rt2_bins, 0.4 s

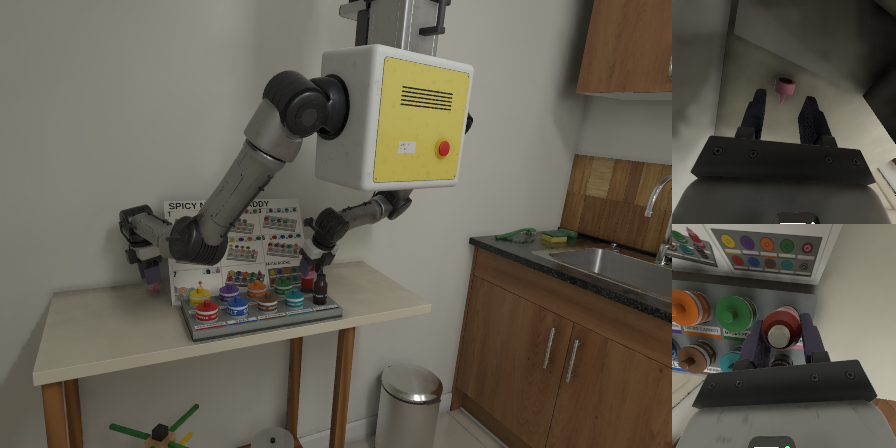R 278 4 99, 46 4 -88, 9 -100 0, 38. L 531 387 54, 1 -17 -99, -100 -6 0, 42. Base. Camera -695 699 537, 76 -61 -24, -61 -79 8

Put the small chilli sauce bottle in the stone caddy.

0 128 128 110 128 128 128 160 129 128 105 128 128 126 141 128 128 128
